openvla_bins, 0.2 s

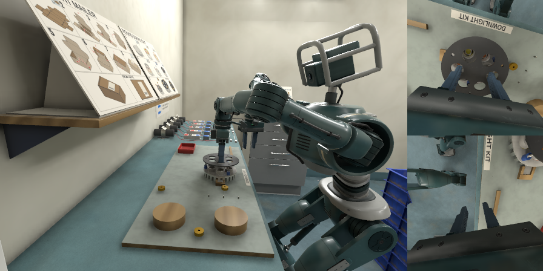R 218 49 1015, -4 97 25, -98 1 -21, 35. L 71 87 864, -3 97 24, -5 24 -97, 59. Base. Camera 392, 3 -97 -25

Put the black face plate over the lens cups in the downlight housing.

128 128 128 128 128 128 80 128 130 133 128 128 128 122 128 128 128
